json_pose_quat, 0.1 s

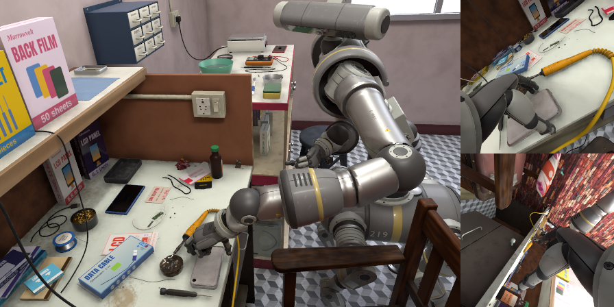R 385 225 787, 94 15 -31, -16 99 0, 56, tips 12 -7 104, 13 85 105, 5 37 62, -8 34 55, -18 33 50. L 560 567 771, 1 -13 -99, -100 -4 0, 72, tips 13 3 104, 20 -82 105, 5 -81 105, -8 -34 55, -18 -33 50. Camera 370 1133 1386, 19 -84 -50, -98 -19 -6
{"right": {"position": [0.385, 0.225, 0.787], "rotation": [0.586, -0.065, 0.806, 0.048], "gripper": 0.056, "thumb": [0.012, -0.007, 0.104], "index": [0.013, 0.085, 0.105], "middle": [0.005, 0.037, 0.062], "ring": [-0.008, 0.034, 0.055], "little": [-0.018, 0.033, 0.050]}, "left": {"position": [0.560, 0.567, 0.771], "rotation": [0.046, 0.720, -0.691, 0.049], "gripper": 0.072, "thumb": [0.013, 0.003, 0.104], "index": [0.020, -0.082, 0.105], "middle": [0.005, -0.081, 0.105], "ring": [-0.008, -0.034, 0.055], "little": [-0.018, -0.033, 0.050]}}

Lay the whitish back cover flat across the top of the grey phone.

{"right": {"thumb": [0.013, -0.007, 0.104], "index": [0.013, 0.086, 0.105]}, "left": {"position": [0.560, 0.567, 0.778], "gripper": 0.073, "middle": [0.005, -0.082, 0.105], "little": [-0.017, -0.033, 0.050]}}
